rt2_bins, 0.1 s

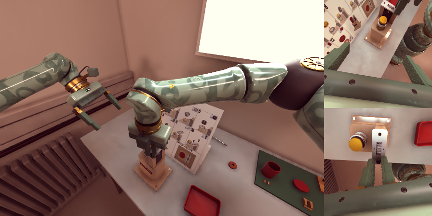R 404 46 192, 0 0 -100, -35 -94 0, 15. L 505 209 260, -19 -62 -76, -96 29 0, 110. Base. Camera 172 3 543, 81 3 -59, 3 -100 0

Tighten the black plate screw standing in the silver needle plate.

0 128 128 128 128 128 168 221 128 128 128 128 128 128 0 128 128 128
